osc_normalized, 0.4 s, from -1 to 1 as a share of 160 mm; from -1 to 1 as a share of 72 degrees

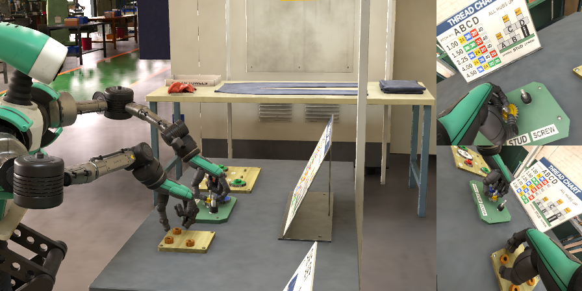R 494 -138 35, 1 0 -100, 91 42 1, 35, tips 15 22 125, 24 72 126, 7 72 126, -10 40 66, -21 39 59. L 592 55 25, -4 -19 -98, -99 14 1, 10, tips 18 -30 106, 18 -64 107, 6 -45 63, -10 -43 56, -22 -42 51. Camera 497 -1736 619, 6 97 -23, 100 -7 -2

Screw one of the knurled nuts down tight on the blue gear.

[-0.001, 0.000, -0.054, -0.001, 0.007, 0.000, 0.26, 0.000, 0.000, 0.000, 0.000, 0.000, 0.000, 0.000, 0.000, 0.000, 0.000, 0.000, 0.000, 0.000, 0.000, 0.000, 0.000, -0.001, -0.048, 0.000, 0.000, 0.000, 1.00, 0.000, 0.000, 0.000, 0.000, 0.000, 0.000, 0.000, 0.000, 0.000, 0.000, 0.000, 0.000, 0.000, 0.000, 0.000]
